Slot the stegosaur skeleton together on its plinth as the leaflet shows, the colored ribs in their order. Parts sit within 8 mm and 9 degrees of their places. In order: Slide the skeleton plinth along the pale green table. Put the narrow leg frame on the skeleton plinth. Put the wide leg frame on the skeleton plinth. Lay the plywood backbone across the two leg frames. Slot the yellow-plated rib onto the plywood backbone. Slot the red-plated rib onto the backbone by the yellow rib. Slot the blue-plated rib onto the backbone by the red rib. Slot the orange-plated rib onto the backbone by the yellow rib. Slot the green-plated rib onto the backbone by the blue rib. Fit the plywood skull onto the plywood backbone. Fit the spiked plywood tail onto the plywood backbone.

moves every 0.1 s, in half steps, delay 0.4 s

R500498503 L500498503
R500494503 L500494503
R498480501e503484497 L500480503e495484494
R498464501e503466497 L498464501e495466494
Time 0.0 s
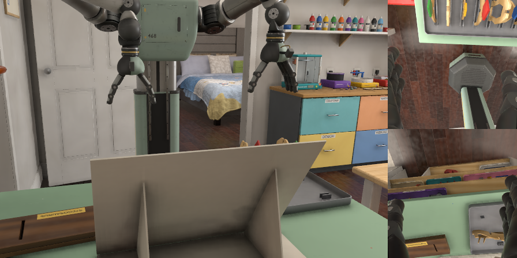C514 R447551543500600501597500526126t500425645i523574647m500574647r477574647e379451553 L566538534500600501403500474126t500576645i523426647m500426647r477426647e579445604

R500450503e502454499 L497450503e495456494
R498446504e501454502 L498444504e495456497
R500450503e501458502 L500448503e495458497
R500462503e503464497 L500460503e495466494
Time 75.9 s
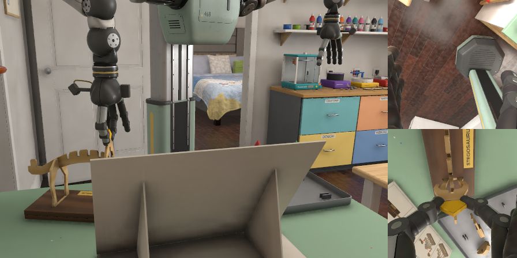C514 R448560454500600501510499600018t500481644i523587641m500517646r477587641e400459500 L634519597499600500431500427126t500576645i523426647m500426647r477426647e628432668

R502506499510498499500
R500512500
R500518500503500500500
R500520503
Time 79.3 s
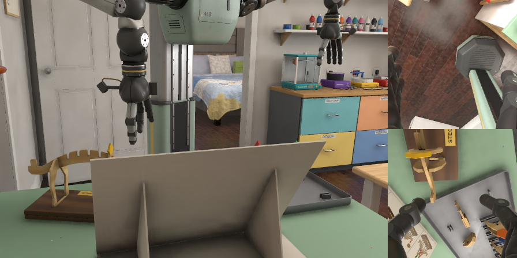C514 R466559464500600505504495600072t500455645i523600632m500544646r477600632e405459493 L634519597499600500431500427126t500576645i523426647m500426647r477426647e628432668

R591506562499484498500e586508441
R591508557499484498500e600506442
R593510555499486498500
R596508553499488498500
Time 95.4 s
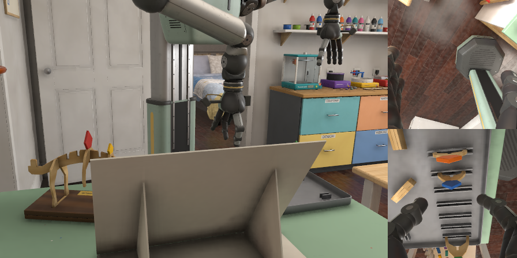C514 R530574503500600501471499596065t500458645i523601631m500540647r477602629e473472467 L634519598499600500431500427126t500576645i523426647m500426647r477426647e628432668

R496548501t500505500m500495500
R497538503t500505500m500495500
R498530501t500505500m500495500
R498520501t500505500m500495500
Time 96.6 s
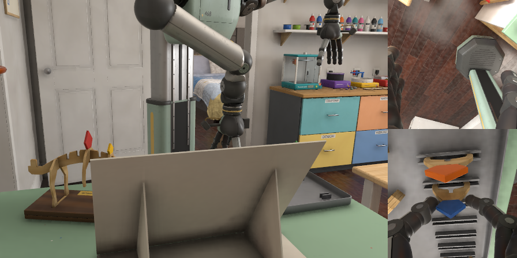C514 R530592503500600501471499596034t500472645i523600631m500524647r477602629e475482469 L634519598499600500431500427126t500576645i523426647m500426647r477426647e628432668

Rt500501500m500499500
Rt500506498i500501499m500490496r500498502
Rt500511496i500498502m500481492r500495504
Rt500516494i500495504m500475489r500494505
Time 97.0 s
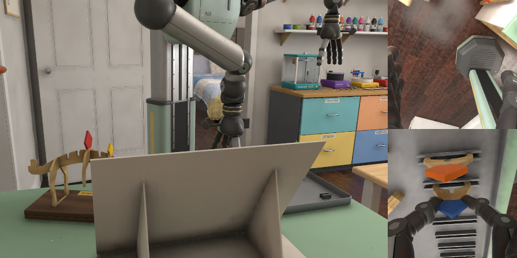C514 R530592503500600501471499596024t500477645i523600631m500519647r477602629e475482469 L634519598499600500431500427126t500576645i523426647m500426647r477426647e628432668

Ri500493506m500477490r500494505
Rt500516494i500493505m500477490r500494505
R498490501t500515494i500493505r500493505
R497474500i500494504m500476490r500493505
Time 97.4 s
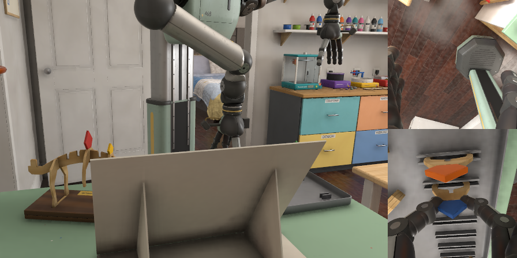C514 R530592503500600501471499596021t500479645i523599632m500517646r477600631e475482469 L634519598499600500431500427126t500576645i523426647m500426647r477426647e628432668

R499450498i500494504r500493504
R500428500t500514495i500495503r500493504e499458490
R500412500m500476489r500493504
R497402497r500493504
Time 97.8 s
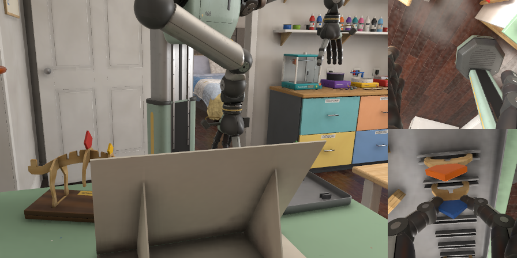C514 R530590503500600501471499596019t500480644i523591638m500517646r477592637e475482469 L634519598499600500431500427126t500576645i523426647m500426647r477426647e628432668

R491406492i500497501r500493504e489434491
R481422490e492422494
R463446487i500497501e468436496
R440472485i500496502
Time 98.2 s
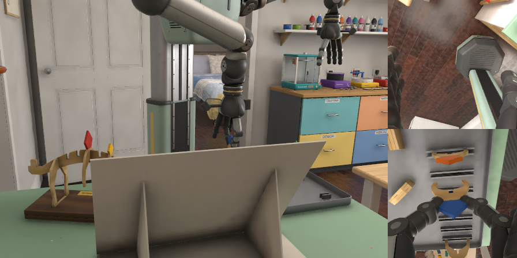C514 R530574503500600501470499596019t500480644i523586642m500517646r477585642e473474467 L634519598499600500431500427126t500576645i523426647m500426647r477426647e628432668

R419490481500502500500i500495502
R404502481500504500500
R392506480500504500500
R390508480501506502500
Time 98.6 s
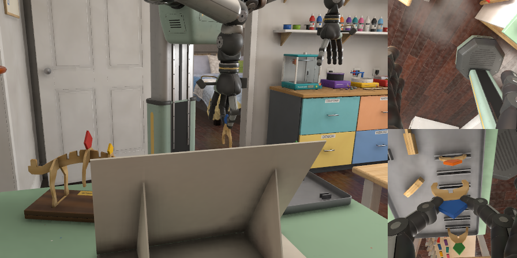C514 R524560500500600501471499596019t500480644i523582643m500517646r477579645e468460465 L634519598499600500431500427126t500576645i523426647m500426647r477426647e628432668

R394506482501506502500
R391504482501508502500
R391500479498508501500
R394496479498508501500
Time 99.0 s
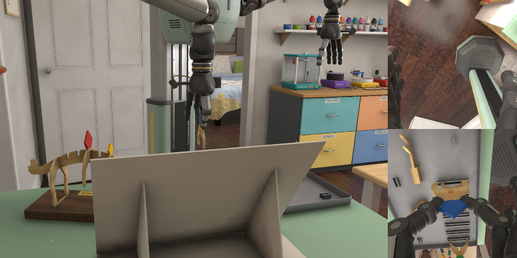C514 R503560496500600501473499596019t500480644i523578645m500517646r477579645e444460469 L634519597499600500431500427126t500576645i523426647m500426647r477426647e628432668

R394492479500508500500
R394490476501510502500
R394486473501510502500e429482593 Le500500497
R398480471500510500500e445464585 Le500500497
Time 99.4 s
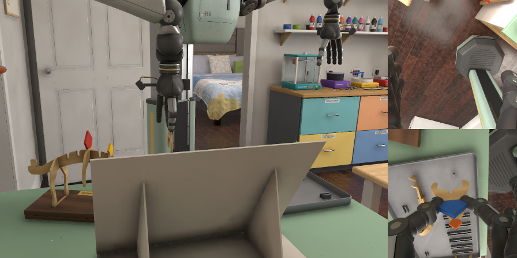C514 R481561491500600501478499598019t500480644i523577645m500517646r477579645e416461483 L634519597499600500431500427126t500576645i523426647m500426647r477426647e628432668

R398474468500510500500e459456576
R404468466501510502500e470458561
R404464463501512502500e480454551
R409460459500512500500e491452536
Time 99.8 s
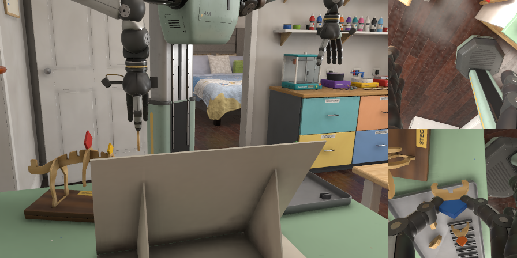C514 R458558485500600503485498599019t500480644i523577645m500517646r477579645e397459504 L634519597499600500431500427126t500576645i523426647m500426647r477426647e628432668

R413458452500512500500e499448521
R424456446500514500500e505458506
R435460444501514502500e511464491
R455474446501512502500e515478474
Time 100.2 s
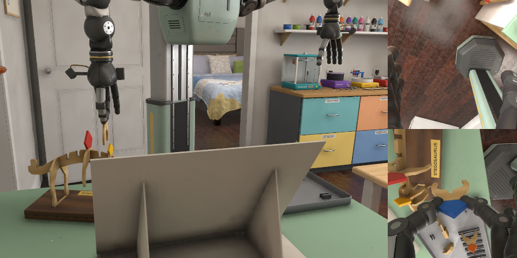C514 R437551477500600503494497600019t500480644i523577645m500517646r477579645e389449519 L634519597499600500431500427126t500576645i523426647m500426647r477426647e628432668

R474500454501510502500
R489526462500508500500
R498550476500506500500
R501568486
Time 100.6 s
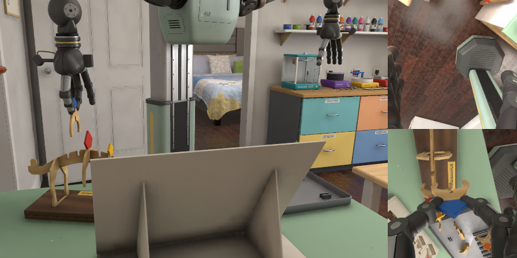C514 R422543464501600504503496600019t500480644i523577645m500517646r477579645e390440521 L634519597499600500431500427126t500576645i523426647m500426647r477426647e628432668

R502566493
R502552499
R500530503
hold
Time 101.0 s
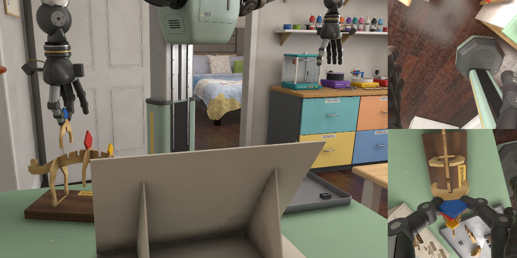C514 R420550457501600505509495599019t500480644i523577645m500517646r477579645e393441513 L634519597499600500431500427126t500576645i523426647m500426647r477426647e628432668

hold
hold
R500498503
hold
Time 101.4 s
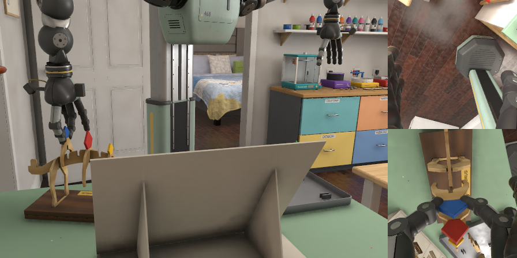C514 R420560456501600505509495599019t500480644i523577645m500517646r477579645e395445508 L634519597499600500431500427126t500576645i523426647m500426647r477426647e628432668

R501500504
hold
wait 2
R501502502503500500500
R503508500506500501500
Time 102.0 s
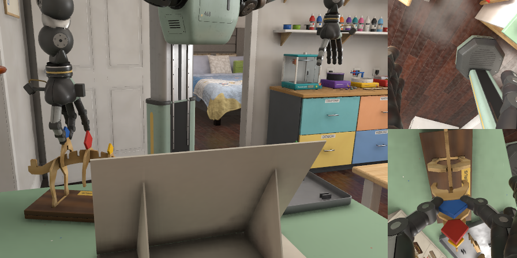C514 R420560456501600505509495599019t500480644i523577645m500517646r477579645e395445508 L634519597499600500431500427126t500576645i523426647m500426647r477426647e628432668

R502514499
R500516500
R500516503
R498516504
R500516503
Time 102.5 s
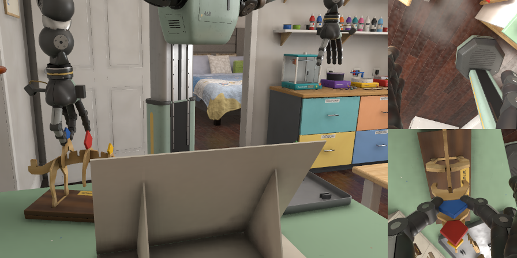C514 R421561456501600507509493599019t500480644i523577645m500517646r477579645e396445506 L634519597499600500431500427126t500576645i523426647m500426647r477426647e628432668

R501516502
R501516502
R498516501
hold
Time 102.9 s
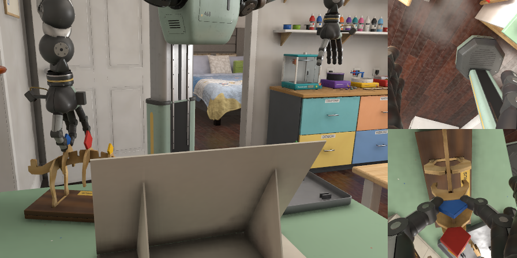C514 R421565456500600507509493599019t500480644i523577645m500517646r477579645e397447504 L634519597499600500431500427126t500576645i523426647m500426647r477426647e628432668

R500502503
hold
hold
R500500503t500510497m500481492
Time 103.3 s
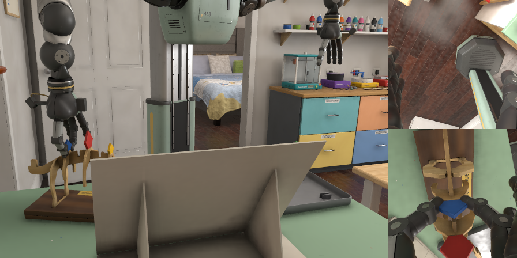C514 R421569456500600507509493599019t500480644i523577645m500517646r477579645e398448503 L634519597499600500431500427126t500576645i523426647m500426647r477426647e628432668

R500498503t500504499m500493498
Rt500499500m500501500e498508501
hold
Rt500499500m500501500
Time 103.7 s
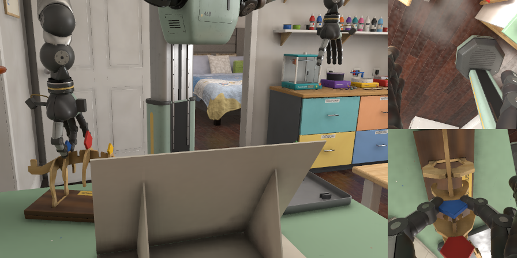C514 R421569456500600507509493599019t500480644i523577645m500517646r477579645e398448503 L634519597499600500431500427126t500576645i523426647m500426647r477426647e628432668

R500498503t500499500
Rt500497500m500502500
R500494503t500492500i500508496m500508500r500508496
R500482503t500487500i500514492m500512500r500514492
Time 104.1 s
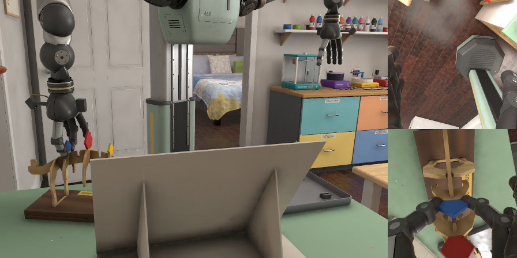C514 R421569456500600507509493599023t500479644i523577645m500519647r477579645e398449503 L634519597499600500431500427126t500576645i523426647m500426647r477426647e628432668

R500468500t500487500i500514492m500513500r500514492
R504464499t500487500i500513492m500512500r500512492
R513466500t500488500i500510493m500512500r500510492
R533466499500496500500t500490500i500508494m500510499r500508494
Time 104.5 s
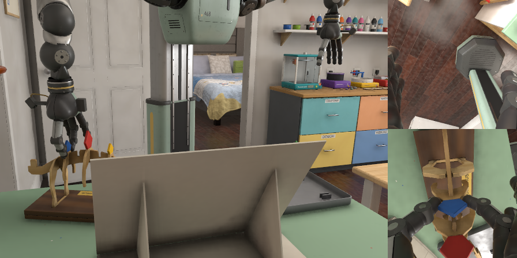C514 R421569456500600507509493599031t500474645i523581644m500523647r477582644e398449503 L634519597499600500431500427126t500576645i523426647m500426647r477426647e628432668

R551464499500490500500t500494500i500507495m500507500r500507494
R571466511497486500500
R583472527496482498500i500503497
R585484546496480498500e500508497
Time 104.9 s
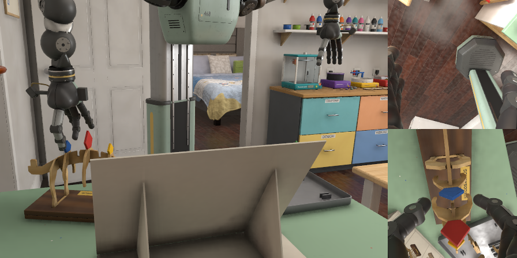C514 R423562455500600507509493599059t500460645i523596634m500537647r477597634e397447505 L634519597499600500431500427126t500576645i523426647m500426647r477426647e628432668

R583496559497480500500
R581506563497484500500i500504496
R581512563497486500500i500504496
R583516559499488498500i500504496
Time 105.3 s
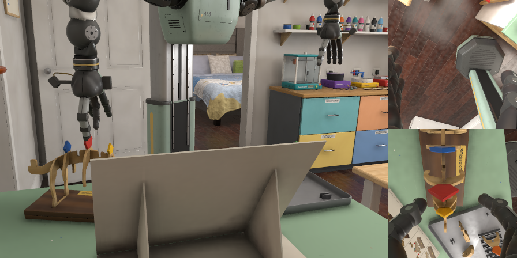C514 R438555459500600505497495600068t500457645i523601630m500542647r477602630e397446505 L634519597499600500431500427126t500576645i523426647m500426647r477426647e628432668

R585516555499490498500i500504496
R588516552499490498500i500504496
R588516549500492500500i500504496
R591518549500492500500
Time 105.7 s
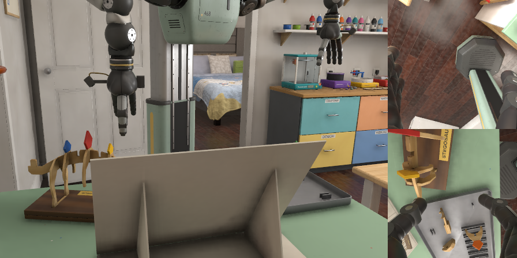C514 R456557472500600503485497599068t500456645i523599632m500542647r477602629e399449501 L634519597499600500431500427126t500576645i523426647m500426647r477426647e628432668

R591516544497492500500
R593516542
R591516541500496500500i500504496
R596516540500494500500e606552446
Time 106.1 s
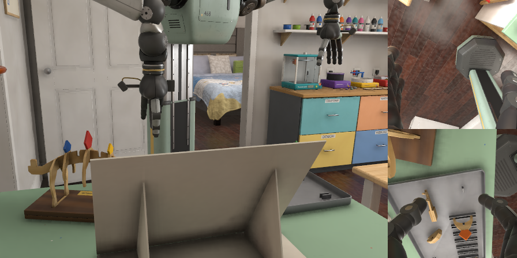C514 R475561483500600502478498598068t500456645i523599633m500542647r477602629e408456490 L634519597499600500431500427126t500576645i523426647m500426647r477426647e628432668

R596514534500494500500e614542452
R590514529500496500500e614520459
R581516529i500504496e610502466
R564514520499498498500e590492477
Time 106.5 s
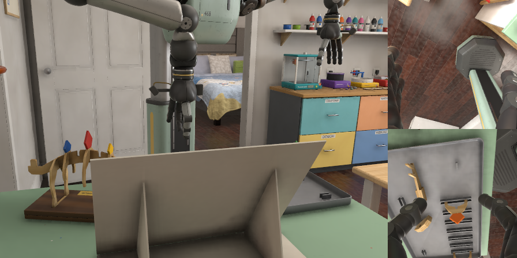C514 R495565492500600502474498597068t500456645i523598633m500542647r477602629e426468478 L634519597499600500431500427126t500576645i523426647m500426647r477426647e628432668

R543514514e562494487
R520516509i500506494e537498495
R505518503e519500497
hold
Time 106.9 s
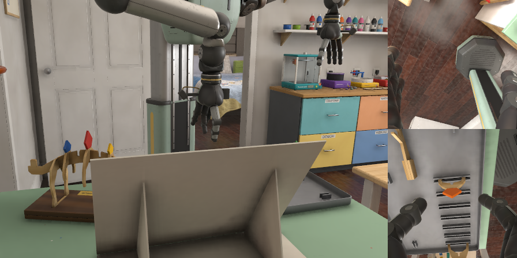C514 R514569499499600501472499596068t500456645i523598633m500542647r477602629e450473469 L634519597499600500431500427126t500576645i523426647m500426647r477426647e628432668

R497502500i500504496
hold
hold
hold
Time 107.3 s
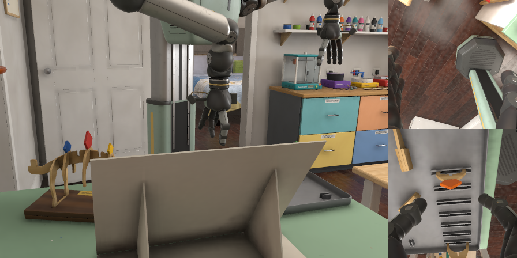C514 R519572500499600501471499596068t500456645i523599632m500542647r477602629e460472467 L634519598499600500431500427126t500576645i523426647m500426647r477426647e628432668

hold
Ri500504496
R497500500
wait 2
Ri500504496
hold
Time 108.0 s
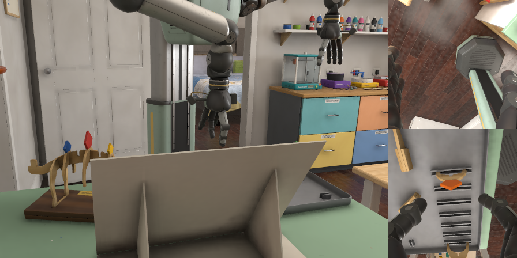C514 R519572500500600501471499596068t500456645i523598633m500542647r477602629e459472467 L634519598499600500431500427126t500576645i523426647m500426647r477426647e628432668

R498506501t500504500m500497500
R498520501t500505500m500495500
R498536501
R497550503t500505500m500495500
R497552500t500505500m500495500
R497548500t500505500m500495500
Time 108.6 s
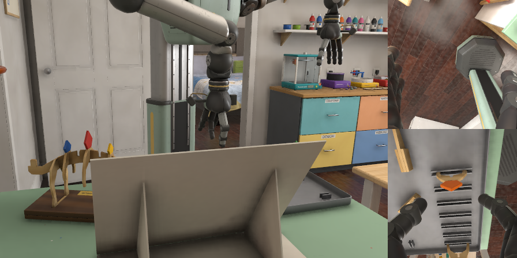C514 R519574500500600501471499596066t500457645i523598633m500541647r477602629e459473467 L634519598499600500431500427126t500576645i523426647m500426647r477426647e628432668

R498540501t500505500m500495500
R497532503t500505500m500495500
R498522501t500505500m500494500
Rt500505500m500494500
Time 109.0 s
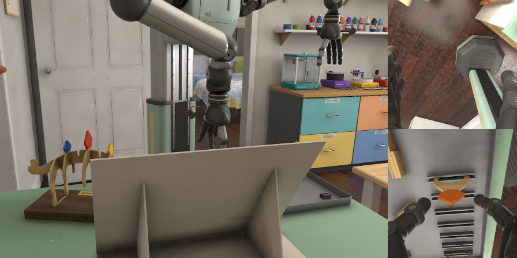C514 R518584500500600501471499596055t500463645i523598633m500536647r477602629e461478468 L634519598499600500431500427126t500576645i523426647m500426647r477426647e628432668

Rt500505500m500494500
Rt500505500m500494500
Rt500505500m500494500
Rt500505500m500494500
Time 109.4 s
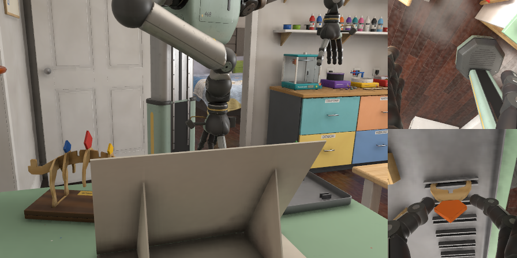C514 R518590500500600501471499596045t500468645i523598633m500530647r477602629e461481469 L634519598499600500431500427126t500576645i523426647m500426647r477426647e628432668

Rt500505500m500494500
Rt500505500m500494500
Rt500505500m500494500
Rt500502499m500495498
